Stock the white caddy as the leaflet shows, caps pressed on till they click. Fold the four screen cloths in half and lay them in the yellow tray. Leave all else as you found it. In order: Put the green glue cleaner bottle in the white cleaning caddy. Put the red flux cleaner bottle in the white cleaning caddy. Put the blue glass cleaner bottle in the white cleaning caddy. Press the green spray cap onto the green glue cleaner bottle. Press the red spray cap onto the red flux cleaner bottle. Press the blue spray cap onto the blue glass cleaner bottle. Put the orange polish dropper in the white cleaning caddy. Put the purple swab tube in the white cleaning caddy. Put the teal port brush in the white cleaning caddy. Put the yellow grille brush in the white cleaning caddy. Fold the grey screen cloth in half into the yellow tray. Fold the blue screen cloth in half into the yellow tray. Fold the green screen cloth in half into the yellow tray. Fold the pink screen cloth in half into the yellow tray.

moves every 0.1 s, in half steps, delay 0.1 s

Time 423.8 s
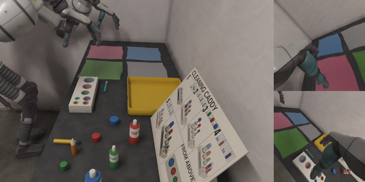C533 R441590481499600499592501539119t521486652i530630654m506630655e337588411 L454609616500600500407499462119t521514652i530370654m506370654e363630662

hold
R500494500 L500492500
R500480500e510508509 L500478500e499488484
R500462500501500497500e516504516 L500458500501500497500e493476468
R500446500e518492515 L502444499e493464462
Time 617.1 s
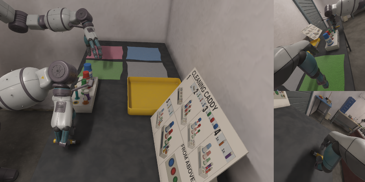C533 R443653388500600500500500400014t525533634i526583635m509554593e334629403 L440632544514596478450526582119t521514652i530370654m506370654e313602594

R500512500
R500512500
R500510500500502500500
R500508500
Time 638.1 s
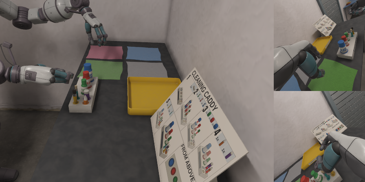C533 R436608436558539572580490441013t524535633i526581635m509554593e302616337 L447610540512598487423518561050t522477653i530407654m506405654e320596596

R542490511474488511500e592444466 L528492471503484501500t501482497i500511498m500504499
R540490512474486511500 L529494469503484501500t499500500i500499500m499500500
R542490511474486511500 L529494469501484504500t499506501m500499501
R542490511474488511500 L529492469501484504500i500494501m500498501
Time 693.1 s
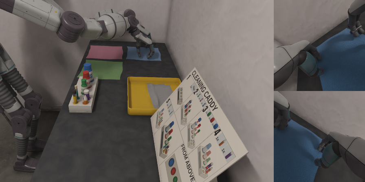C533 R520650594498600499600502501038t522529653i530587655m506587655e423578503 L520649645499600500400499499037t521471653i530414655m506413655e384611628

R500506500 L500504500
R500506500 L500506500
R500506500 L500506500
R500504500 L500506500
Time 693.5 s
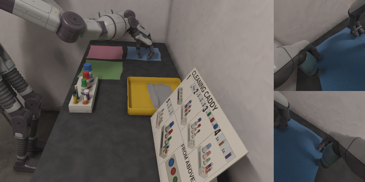C533 R520652594498600499600502501038t522529653i530587655m506587655e423579504 L520651645499600500400499499037t521471653i530414655m506413655e384611628

R498506501 L500506500
R500508500 L500508500i500499500
R501508502
R501508502
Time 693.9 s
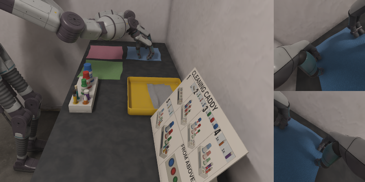C533 R520652594498600500600502502037t522529653i530587655m506587655e423579504 L519651645499600500400499499037t521471653i530414655m506413655e384611627

hold
R500508500
hold
Li499499500
Lt500500499
hold
Rt500504500i500498500m500498500 Lt500497500i500501500m500502500
Rt500507500i500495500m500495500 L500506500i500504500m500505500
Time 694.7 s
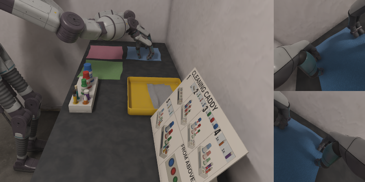C533 R520652594499600500600501501037t521529653i529587655m506587655e423579504 L519651645500600500400500499037t521471653i529413654m506413654e384611627

R502506499500500500500m500495500 Lt500496500
Rt500502500i500497500m500495500 Lt500495500i500505500m500505500
R500506500i500499500m500495500 Li501505500m500505500
Rm500495500 Lt500495500i501506500m500505500
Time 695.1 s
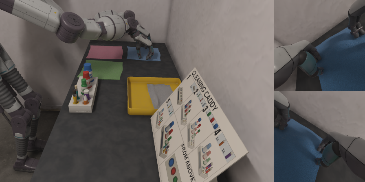C533 R520652594499600500600501501030t521532654i529584655m506582655e423580504 L519651645499600500400499499031t521468653i529416655m506418655e384611627

Rm500494500 L500506500t500495500i500507500m500505500
Rm500494500 L500506500t500495500i500507500m500505500
Rm500493499 Lt500495500i500509499m500505500
Rt501510498i500494499m500496498 Lt500495500i500510499m500505500
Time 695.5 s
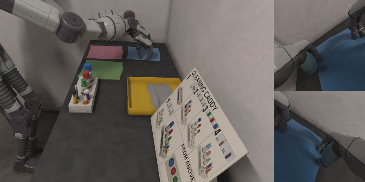C533 R520652594499600500600501502028t521531654i529584655m506576655e423579504 L520650645500600500400500498019t521462653i530420656m506426655e384611627

Rt502522494i500486496m500493496 Lt500495500i500510499m500505500
Rt503533489i500480493m500491495 Lt500495500i500509499m500505500
Rt503527490i500483494m500492497 Lt500494500i500509499m500506500
Rt502515494i500490497m500494498 L498506501t500494500i500509499m500506500
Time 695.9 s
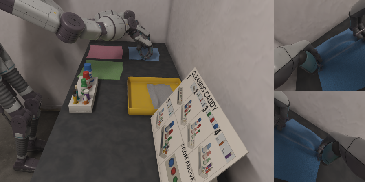C533 R520653594499600500600501501000t523552649i529570651m506568651e422580504 L520651645500600500400500498006t522456654i530428656m506432655e384611627

R500502500t502515494 Lt500494500i500510499m500506500
R500504500t502516494i500488497m501495499 Lt500494499i500510498m500506499
R500506500t502517493i500487496m501495499 Lt500494500
R500508500t502518493i499486495m501494499 Lt500494500m500502500
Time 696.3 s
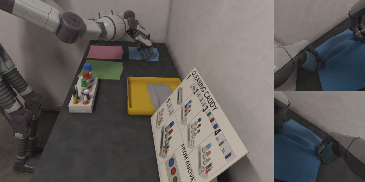C533 R520653594499600500600501501000t523552649i530570652m506566652e422580504 L520651645499600500400499499000t522451654i530435656m506439654e384611627

Rt501519493i499485495m500493498 L500506500i499503499
Rt502520492 Lt501486495i499511496m501504498
Ri500484494m500493497 Lt503474489i498519492m501508495
Rt502522491i500483494m501494498 Lt504466484i498525489m501511494
